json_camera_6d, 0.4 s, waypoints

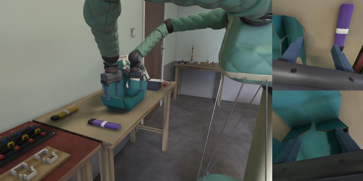R -7 -19 1217, 1 96 29, 92 10 -38, 76. L -121 25 890, 0 95 30, -55 26 -80, 64. Base. Camera 1202, 0 -96 -30
{"right": {"position": [-0.007, -0.019, 1.217], "rotation": [0.389, -0.270, 0.881, 0.921, 0.103, -0.375], "gripper": 0.076}, "left": {"position": [-0.121, 0.025, 0.890], "rotation": [0.835, 0.162, -0.525, -0.549, 0.255, -0.795], "gripper": 0.064}, "base": [0.000, 0.000, 0.000]}

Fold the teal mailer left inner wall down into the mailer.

{"right": {"position": [-0.007, -0.013, 1.219], "rotation": [0.391, -0.266, 0.881, 0.920, 0.098, -0.378], "gripper": 0.076}, "left": {"position": [-0.155, 0.068, 0.911], "rotation": [0.917, 0.119, -0.380, -0.399, 0.273, -0.876], "gripper": 0.064}, "base": [0.000, 0.000, 0.000]}
